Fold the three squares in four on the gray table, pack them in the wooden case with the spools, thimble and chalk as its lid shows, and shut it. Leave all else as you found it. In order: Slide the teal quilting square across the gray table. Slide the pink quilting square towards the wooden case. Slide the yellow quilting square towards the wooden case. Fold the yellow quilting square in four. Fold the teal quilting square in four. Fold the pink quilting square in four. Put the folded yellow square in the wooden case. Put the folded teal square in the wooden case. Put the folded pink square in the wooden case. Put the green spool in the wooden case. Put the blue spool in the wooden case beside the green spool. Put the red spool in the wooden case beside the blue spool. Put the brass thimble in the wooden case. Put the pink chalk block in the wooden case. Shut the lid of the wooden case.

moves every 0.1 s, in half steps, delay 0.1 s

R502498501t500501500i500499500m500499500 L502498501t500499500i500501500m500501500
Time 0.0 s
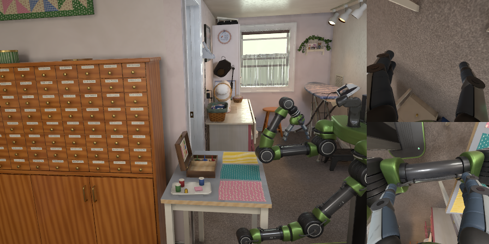C513 R674635708500600500400500498126t500425646i512574647m488574647e626658707 L560789595452588499588548502126t500575645i512426647m488426647e657718597

R498484499500500487500t500509500i500491500m500491500 L503498484500496500500t500491500i500509500m500509500
R492460500501500469500t500512500i500488500m500488500 L503498457500492500500t500488500i500512500m500512500
R485436500501500450500t500511500i500489500m500489500 L503492432501480504500t500489500i500511500m500511500
R484422499502500440500t500510499i500490499m500490499 L501482416501464509500t500489500i500511500m500511500
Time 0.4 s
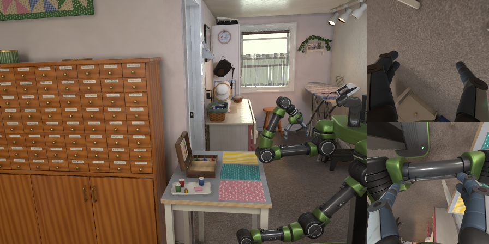C513 R673629708515599500401515498109t500436646i512562647m488562647e626659707 L560789590452588497587548506109t500564646i512438647m488438647e657718595

R485414500502500434500t500511500i500489500m500489500 L500472412503452516500t500489500i500511500m500511500
R485408500503500432500t500511500i500489500m500489500 L503466411503446518500t500489500i500511500m500511500
R482402498501500429500t500512500i500488500m500488500 L507466412505446518500t500489500i500511500m500511500
R475398499502500427500t500511500i500489500m500489500 L512466414505446516500t500489500i500511500m500511500
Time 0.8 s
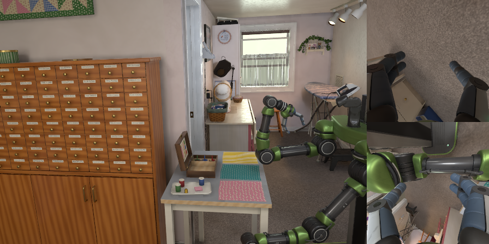C513 R671613708553585501415553499083t500449646i512549647m488549647e626661707 L560784574447583483577555532084t500551646i512450647m488450647e662722590

R469392499502500425500t500511500i500489500m500489500 L517464417505446516500t500489500i500511500m500511500
R460388500503500423500t500511500i500488500m500488500 L521464425506446514500t500489500i500511500m500511500
R450384499501500423500t500512500i500488500m500488500 L522464444508450515500t500489500i500512500m500512500
R439384500502500421500t500512500i500488500m500488500 L518464468510454516500t500488500i500512500m500512500
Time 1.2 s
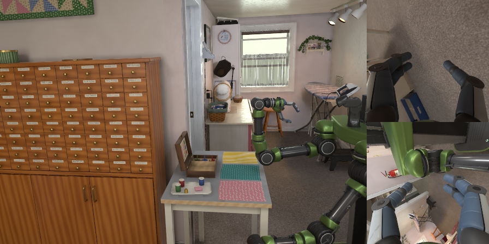C513 R665593707585553502447585499055t500463646i512536647m488536647e626663707 L563778560447579469557560556057t500538646i512463647m488463647e667725586

R429384499502500421500t500512500i500488500m500488500 L518464491510460516500t500488500i500512500m500512500
R421386498502500421500t500503500i500499500m500499500 L517462499510462516500t500491500
R415388498503500423500t500510497i500492498m500492498 L520464504512462514500t500490497i500508498m500508498
R411392497502500425500t500505500i500495500m500495500 L521464507515462513500t500496500i500504500m500504500
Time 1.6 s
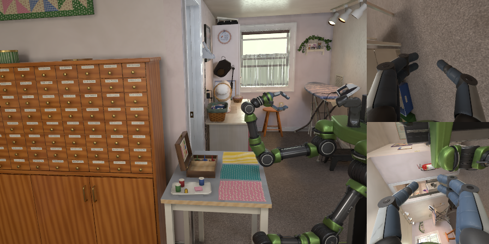C513 R652572707600509502491600500037t500473645i512527647m488527647e626665707 L566772559448577462536560571033t500525645i512475647m488475647e672729587

R427416498502500440500t500505500i500495500m500495500 L519472506512470510500t500492497i500506498m500506498
R456452499t500501500i500499500m500499500 L511482504t500483494i500514496m500514496
R485482500500500485500t500514495i500489497m500489497 Lt500496499i500503499m500503499
Rt500501500i500499500m500499500 Lt500491497i500508498m500508498
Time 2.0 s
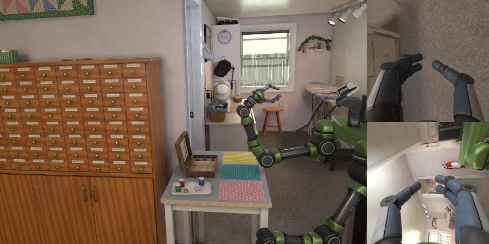C513 R642561707599483502517599501024t500480644i512521646m488521646e627666707 L568768560450577459524557578010t500512641i512485644m488485644e675731588

R504498501t500507498i500494499m500494499 L502498501t500510504i500494503m500494503
Rt500493503i500504502m500504502
Rt500495502i500503501m500503501 L502496501
R504492501e500494500 L502492501e498492499
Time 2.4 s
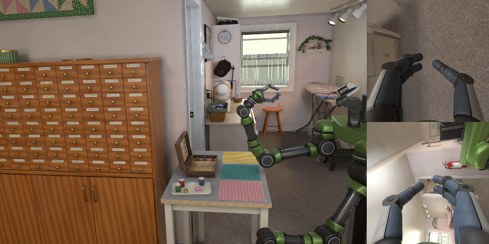C513 R642561707598482502518598501022t500480645i512520646m488520646e627666707 L568768560450577459524557578023t500521645i512480647m488480647e675731588

R504486501e500488500 L500484500e498484499
R504476501e500478500 L500476500e498474499
R504470501e500472500 L500468500e498468499
R502462501e500462500 L502460501e498460499
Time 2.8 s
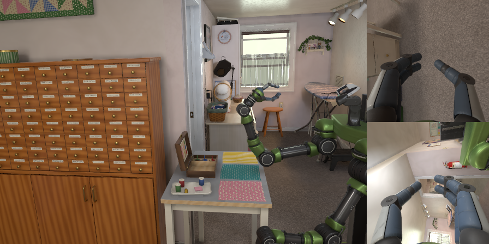C513 R642558707598482502518598501026t500478646i512521647m488521647e627663707 L568765560450577459524557578025t500522645i512479647m488479647e675727588

R502454501e500456500 L502452501e498454499
R502446501e500448500 L502446501e498450499
R504440499e498442499 L502440501e496448499
R504438501e498440499 L502438501e496448499
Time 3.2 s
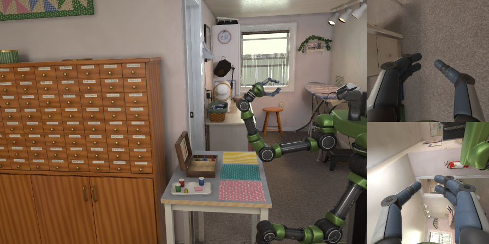C513 R642549707598482502518598501026t500478646i512521647m488521647e627654707 L568756560450577459524557578025t500522645i512479647m488479647e675719588

R504442501e500446500 L500442500e496448499
R504448501e500450500 L500446500e498448499
R502452501e500452500 L500450500e498448499
R502450501e500452500 L502448501e498448499
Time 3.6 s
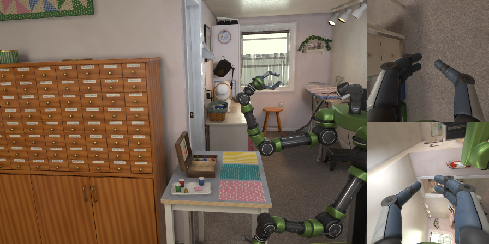C513 R642539707598482502518598501026t500478646i512521647m488521647e626645707 L568746560450577459524557578025t500522645i512479647m488479647e674710588

R502448501e500450500 L502448501e498448499
R504446501e500448500 L502446501e498448499
R504448501e500450500 L502448501e498448499
R504452501e500454500 L502450501e498448499
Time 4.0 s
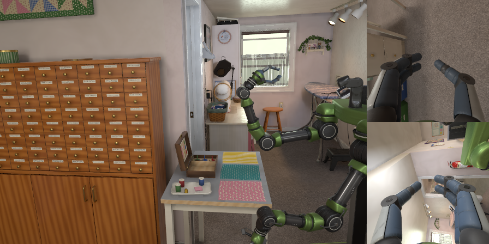C513 R642530707598482502518598501026t500478646i512521647m488521647e626636707 L568737560450577459524557578025t500522645i512479647m488479647e674702588

R504450501e500452500 L502448501e498448499
R502450501e500450500 L502448501e498448499
R504448501e500450500 L502448501e498448499
R504450501e500452500 L502448501e498448499
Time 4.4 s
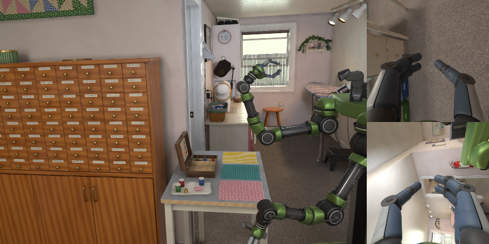C513 R642522707598482502518598501026t500478646i512521647m488521647e626627707 L568729560450577459524557578025t500522645i512479647m488479647e675693588

R504450501e500452500 L500448500e498448499
R502450501e501452498 L500448500e496448499
R502450501e501452498 L500450500e496448499
R504450499e501450498 L502450501e498448499
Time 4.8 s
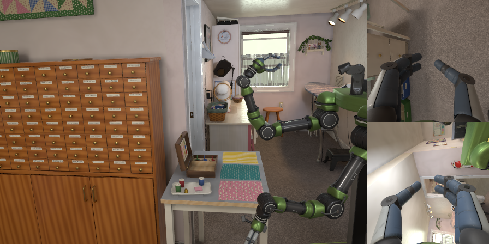C513 R642513707598482502518598501026t500478646i512521647m488521647e626619707 L568720560450577459524557578025t500522645i512479647m488479647e674684588

R504446499e500448500 L502446501e498446499
R504446501e500448500 L502444501e498446499
R504446501e500448500 L502446501e498446499
R504446501e500448500 L502444501e496446499
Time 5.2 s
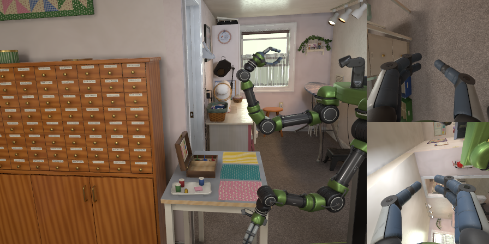C513 R642504707598482502518598501026t500478646i512521647m488521647e626610707 L568711560450577459524557578025t500522645i512479647m488479647e675675588

R502448501e500448500 L502446501e498446499
R502450501e500450500 L503448499e498446499
R504448501e500450500 L503448499e498446499
R504446501e500448500 L502446501e496446499
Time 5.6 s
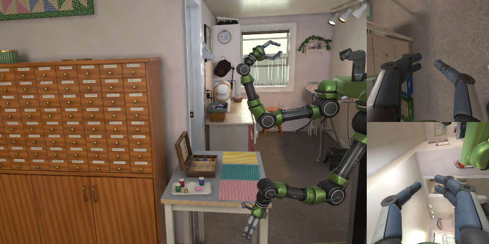C513 R642495707598482502518598501026t500478646i512521647m488521647e626601707 L568702560450577459524557578025t500522645i512479647m488479647e675666588

R504446501e500448500 L502446501e496446499
R504448501e500450500 L502446501e496446499
R504448501e500450500 L502448501e496446499
R504446501e500448500 L502446501e496446499
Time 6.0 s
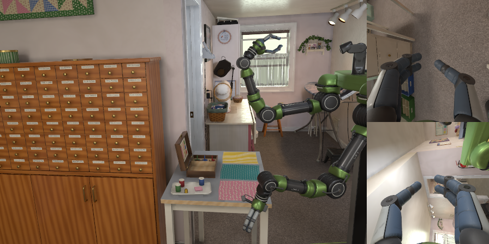C513 R642486707598482502518598501026t500478646i512521647m488521647e626592707 L568693560450577459524557578025t500522645i512479647m488479647e675657588

R504448501e500448500 L502446501e496446499
R504448501e500448500 L502446501e496446499
R504448501e500450500 L502446501e496446499
R502448501e500448500 L502446501e496446499
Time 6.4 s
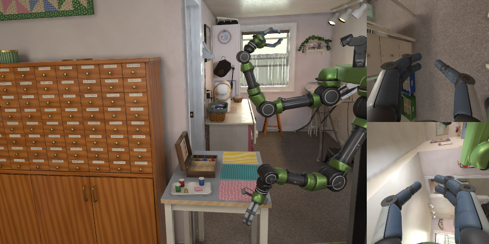C513 R642477707598482502518598501026t500478646i512521647m488521647e626583707 L568684560450577459524557578025t500522645i512479647m488479647e675648588

R502448501e500448500 L502446501e496446499
R504448501e500450500 L502448501e496446499
R504450501e500450500 L502448501e496446499
R504452501e500454500 L502452501e498446499
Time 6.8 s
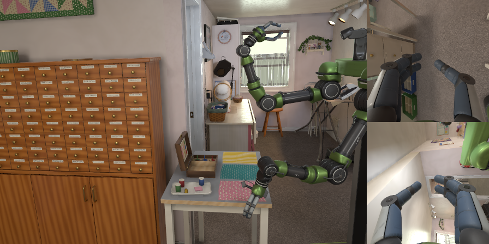C513 R642468707598482502518598501026t500478646i512521647m488521647e626574707 L568675560450577459524557578025t500522645i512479647m488479647e675639588

R504458501e503458499 L502458501e498446499
R504466501e503466499 L502466501e498456499
R504476501e500476500 L502474501e498468499
R504484501 L502482501e496482499
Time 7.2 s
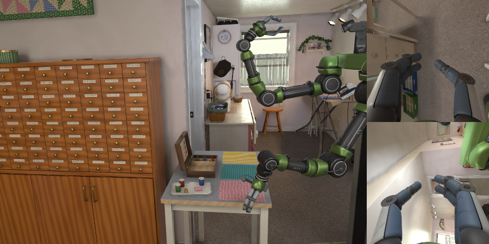C513 R642462707598482502518598501026t500478646i512521647m488521647e627568707 L568669560450577459524557578025t500522645i512479647m488479647e675632588

hold
hold
hold
hold
R504492501e500492500 L502492501e496490499
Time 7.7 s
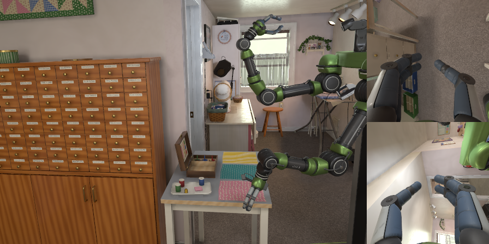C513 R642461707598482502518598501026t500478646i512521647m488521647e627567707 L568668560450577459524557578025t500522645i512479647m488479647e675631588

R504478501e500478500 L502478501e496476499
R504460501e500462500 L502460501e496460499
R504448501e500450500 L504448501e496450499
R504448501e500448500 L504446501e496446499
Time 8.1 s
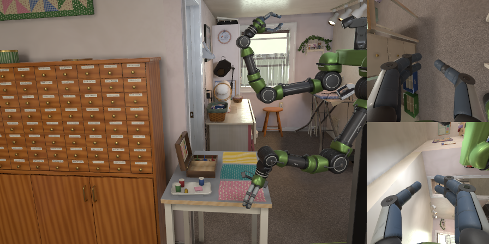C513 R642456707598482502518598501026t500478646i512521647m488521647e627561707 L568663560450577459524557578025t500522645i512479647m488479647e675626588

R504458501e501460498 L504458501e496454499
L502476501
L502490501
hold
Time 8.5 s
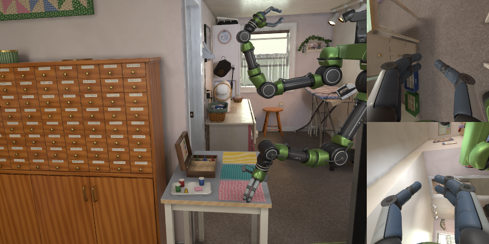C513 R642451707598483502517598501026t500478646i512521647m488521647e627556707 L568658560450577459524557578025t500522645i512479647m488479647e675620588

hold
hold
hold
R440514498501500456500
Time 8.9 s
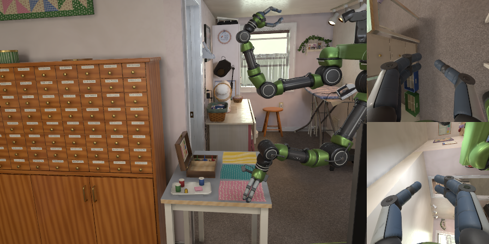C513 R642451707598482502518598501026t500478646i512521647m488521647e627556707 L568658560450577459524557578025t500522645i512479647m488479647e675620588

R373534496502500415500
R317566495503500384500
R304590495502500379500
R313618496503500384500 L500498500
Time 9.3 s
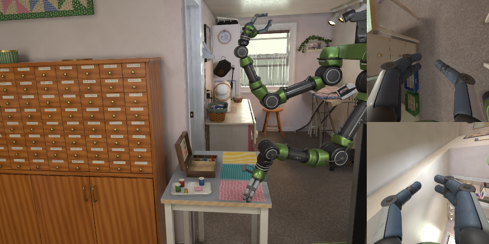C513 R615458706573432502568573502026t500478646i512521647m488521647e635581707 L568658560450577459524557578025t500522645i512479647m488479647e675620588

R329636497503500390500 L502496501
R348656497503500398500
R363670497503500403500
R377686497502500406500
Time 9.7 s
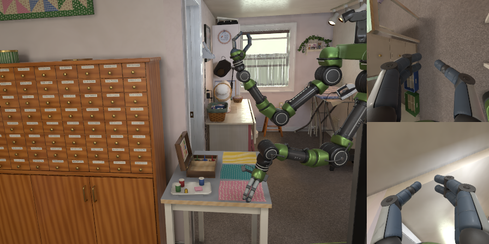C513 R585483705519402500598519503026t500478646i512521647m488521647e651605707 L568658560450577459524557578025t500522645i512479647m488479647e675620588

R394696498503500411500
R415704498502500413500 L501498503502500501500
R434710496499498416500 L501498509
R457714491492492418500 L501504538508496500500
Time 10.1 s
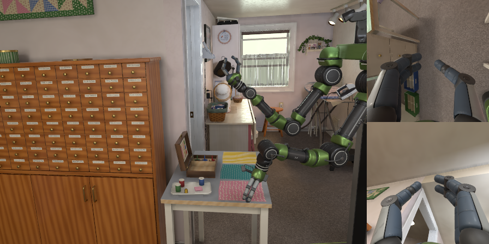C513 R567519705466406499594466503026t500478646i512521647m488521647e670619708 L568658560450577460524557579025t500522645i512479647m488479647e675620588

R474718483481486421500 L501510571513492498500
R492718472462476421500 L501516597518490497500
R508718463443472421500 L503516604518490495500
R525714453428472423500 L507518605518490495500
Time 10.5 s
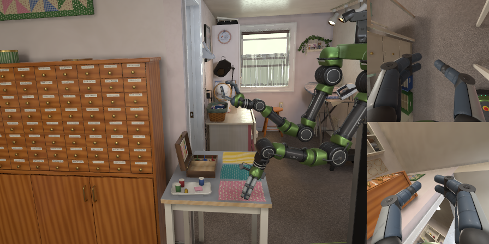C513 R563557701426433508567430524026t500478646i512521647m488521647e689628707 L568660574454581464520549585025t500522645i512479647m488479647e675621592

R538712447421476425500 L511516606519490493500
R551708445423482426500 L517516606521488494500
R562704444427486425500 L519516607519488491500
R574700445436492423500 L523516606519490491500
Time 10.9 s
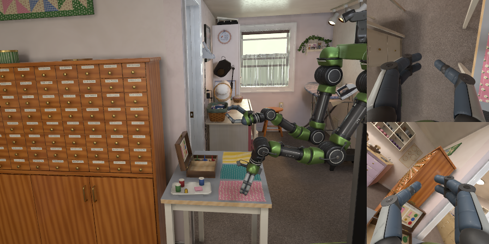C513 R570595692404479519528429564026t500478646i512521647m488521647e705632706 L570663592459586470516539591025t500522645i512479647m488479647e676621597

R586696447444496424500 L525516606520490490500
R600690449452500424500 L530516606521490488500
R614684452457504424500 L534514605519490487500
R628674454461506423500 L537514604519490487500
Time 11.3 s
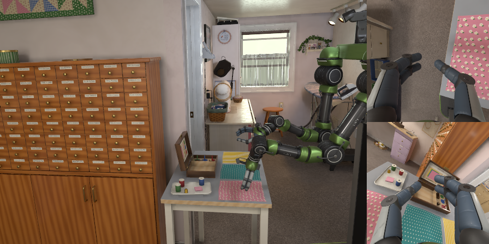C513 R586630682406529517499446584026t500478646i512521647m488521647e717633709 L575667611467592478513527595025t500522645i512479647m488479647e677622601

R639664458466510422500 L541512603517490484500
R649646459470512421500 L546512602517492484500
R653630460473514420500 L547512603518492483500
R650604461476516423500 L552512602518492483500
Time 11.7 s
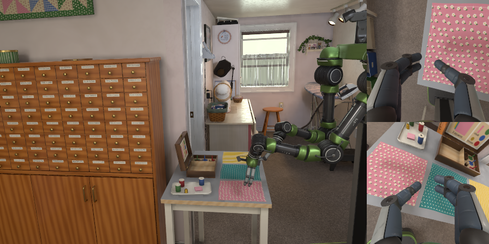C513 R611658675430571513485468594026t500478646i512521647m488521647e727633712 L583669629477596486509516598025t500522645i512479647m488479647e679623606

R643580459478518428500 L555510599517490480500
R638556453478522428500 L559508598515492479500
R635538444478526428500 L560506596515492479500
R634520433477532428500 L565506594515492479500
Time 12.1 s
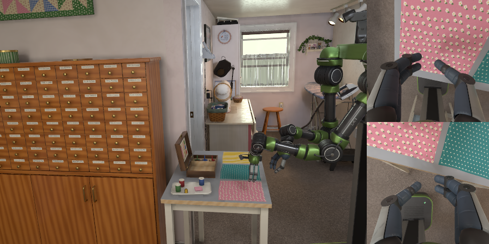C513 R637671667468594508488487598026t500478646i512521647m488521647e730633714 L593671647489599494505506600025t500522645i512479647m488479647e681623610

R625506430477534432500 L563504587513492479500
R588498448481526452500 L546502560509494484500
R544496472
L508500509
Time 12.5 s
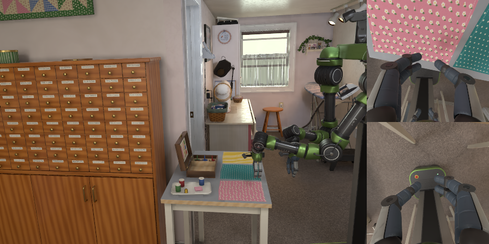C513 R654672658499600500502500600026t500478646i512521647m488521647e730633715 L601672659499600500502500600025t500522645i512479647m488479647e682624612

R501498496499500497500
hold
L503498499
hold
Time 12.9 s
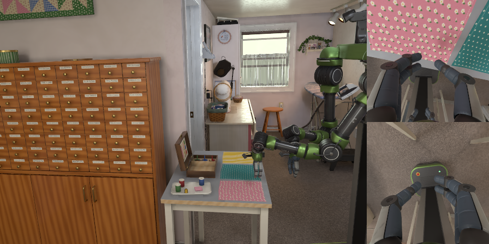C513 R654672657500600500502500600026t500478646i512521647m488521647e729633714 L601672659500600500502500600025t500522645i512479647m488479647e682624613

B506496497
B516488491
B527478484
B536471478
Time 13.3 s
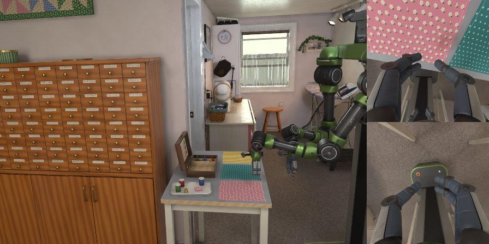C513 R649672663500600500504500600026t500478646i512521647m488521647e725633719 L597671665499600501504499600025t500522645i512479647m488479647e675624618

B543465474
R496502505 B547462472
B548461472
B546462472
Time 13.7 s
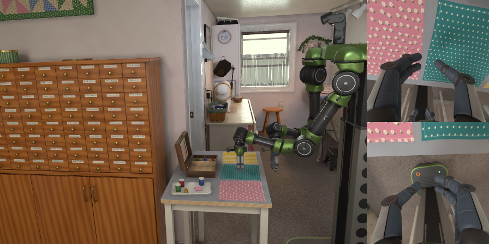C513 R629672687500600499512500599026t500478646i512521647m488521647e710633736 L577672694500600500512500599025t500522645i512479647m488479647e653624639

B542466474
B535471478
B527479484
B516487490
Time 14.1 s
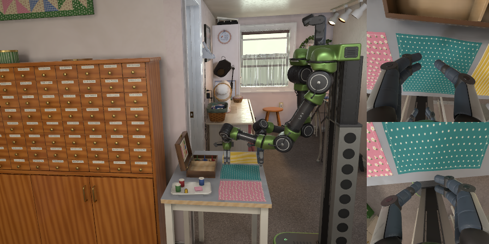C513 R616672707500600499519501598026t500478646i512521647m488521647e701633750 L564672718500600500519500598025t500522645i512479647m488479647e637624658

hold
hold
hold
hold
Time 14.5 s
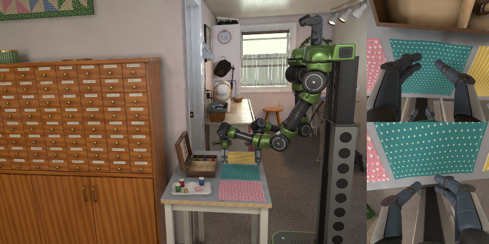C513 R616672708500600500519500598026t500478646i512521647m488521647e700633752 L564671719500600500519500598025t500522645i512479647m488479647e636624659

hold
hold
hold
hold
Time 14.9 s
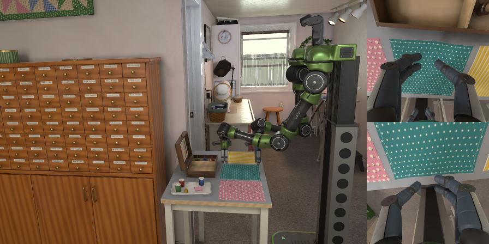C513 R615672709500600499519500598026t500478646i512521647m488521647e699633751 L563672720500600500519500598025t500522645i512479647m488479647e635624660

hold
hold
hold
hold
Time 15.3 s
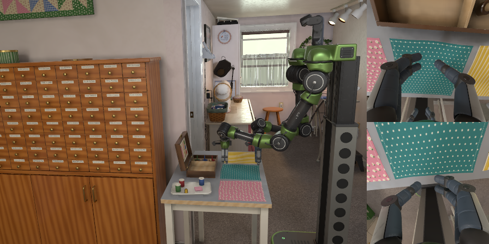C513 R615672708500600500519500598026t500478646i512521647m488521647e700633751 L564672719500600500519500598025t500522645i512479647m488479647e635624659

R496528513 L497530510
R492556525 L495560517
R494578527 L496580520
R494578519 L496578513
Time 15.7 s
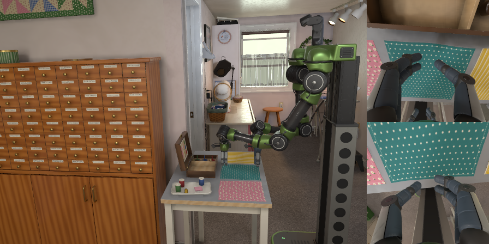C513 R614680712500600500519500598026t500478646i512521647m488521647e700633751 L563680722500600500519500598025t500522645i512479647m488479647e634623661

R500562508 L500560506
R501542503 L502540501
R503520499 L503520499
hold
